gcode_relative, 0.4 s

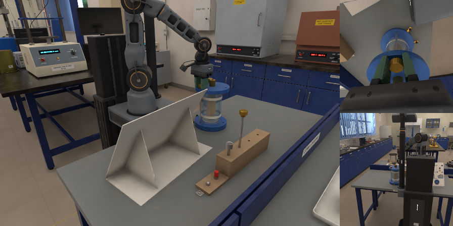R 246 222 1053, 0 0 -100, -100 9 0, 28. Base. Camera 875 -553 1334, -68 62 -39, 68 74 -3

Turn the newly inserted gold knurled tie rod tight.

G91 G1 X1.0 Y0.0 Z-0.1 A0.0 B0.0 C-0.5 S39.5
